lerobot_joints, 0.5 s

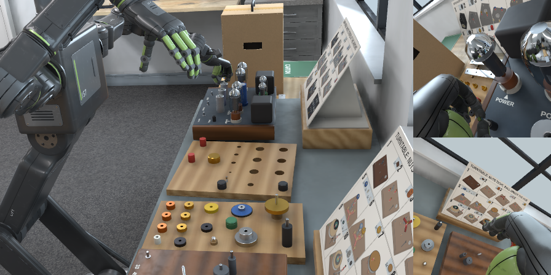R joints 131 65 -85 105 -93 104 -129, 422 -336 453, 0 0 -100, 97 -26 0, 96, tips 15 -12 123, 21 106 124, 4 106 125, -13 107 122, -28 104 102. L joints 81 94 -100 99 46 -52 76, 405 608 87, 5 4 -100, -65 -76 -6, 0, tips 18 -35 106, 19 -52 107, 6 -45 64, -10 -42 57, -22 -41 52. Torso joints 438. Base. Camera 650 -1253 735, -16 89 -42, 99 14 -7
{"right_j1.pos": 130.6, "right_j2.pos": 65.0, "right_j3.pos": -84.9, "right_j4.pos": 105.3, "right_j5.pos": -92.6, "right_j6.pos": 104.2, "right_j7.pos": -128.6, "right_grip.pos": 100, "right_thumb_x.pos": 15.0, "right_thumb_y.pos": -12.0, "right_thumb_z.pos": 123.1, "right_index_x.pos": 21.1, "right_index_y.pos": 105.6, "right_index_z.pos": 124.2, "right_middle_x.pos": 4.0, "right_middle_y.pos": 106.3, "right_middle_z.pos": 125.3, "right_ring_x.pos": -12.5, "right_ring_y.pos": 106.7, "right_ring_z.pos": 121.6, "right_little_x.pos": -28.1, "right_little_y.pos": 104.4, "right_little_z.pos": 102.2, "left_j1.pos": 80.8, "left_j2.pos": 93.8, "left_j3.pos": -100.1, "left_j4.pos": 99.0, "left_j5.pos": 46.0, "left_j6.pos": -52.4, "left_j7.pos": 76.1, "left_grip.pos": 0, "left_thumb_x.pos": 17.8, "left_thumb_y.pos": -35.4, "left_thumb_z.pos": 105.7, "left_index_x.pos": 19.1, "left_index_y.pos": -52.4, "left_index_z.pos": 107.0, "left_middle_x.pos": 6.5, "left_middle_y.pos": -44.6, "left_middle_z.pos": 64.3, "left_ring_x.pos": -9.8, "left_ring_y.pos": -41.9, "left_ring_z.pos": 57.1, "left_little_x.pos": -21.8, "left_little_y.pos": -41.5, "left_little_z.pos": 51.7, "t1.pos": 437.7, "forward.pos": 0.0, "left.pos": 0.0, "turn_left.pos": 0.0}

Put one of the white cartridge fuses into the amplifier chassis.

{"right_j1.pos": 130.6, "right_j2.pos": 65.0, "right_j3.pos": -84.9, "right_j4.pos": 105.3, "right_j5.pos": -92.6, "right_j6.pos": 104.2, "right_j7.pos": -128.6, "right_grip.pos": 100, "right_thumb_x.pos": 14.9, "right_thumb_y.pos": -12.0, "right_thumb_z.pos": 123.1, "right_index_x.pos": 21.1, "right_index_y.pos": 105.6, "right_index_z.pos": 124.2, "right_middle_x.pos": 3.9, "right_middle_y.pos": 106.3, "right_middle_z.pos": 125.3, "right_ring_x.pos": -12.6, "right_ring_y.pos": 106.7, "right_ring_z.pos": 121.6, "right_little_x.pos": -28.2, "right_little_y.pos": 104.3, "right_little_z.pos": 102.2, "left_j1.pos": 79.9, "left_j2.pos": 93.5, "left_j3.pos": -100.9, "left_j4.pos": 99.4, "left_j5.pos": 42.9, "left_j6.pos": -51.7, "left_j7.pos": 79.2, "left_grip.pos": 0, "left_thumb_x.pos": 17.8, "left_thumb_y.pos": -38.4, "left_thumb_z.pos": 105.7, "left_index_x.pos": 19.6, "left_index_y.pos": -48.8, "left_index_z.pos": 104.7, "left_middle_x.pos": 6.4, "left_middle_y.pos": -44.1, "left_middle_z.pos": 64.8, "left_ring_x.pos": -9.9, "left_ring_y.pos": -41.2, "left_ring_z.pos": 57.4, "left_little_x.pos": -21.5, "left_little_y.pos": -41.5, "left_little_z.pos": 51.6, "t1.pos": 437.7, "forward.pos": 0.0, "left.pos": 0.0, "turn_left.pos": 0.0}
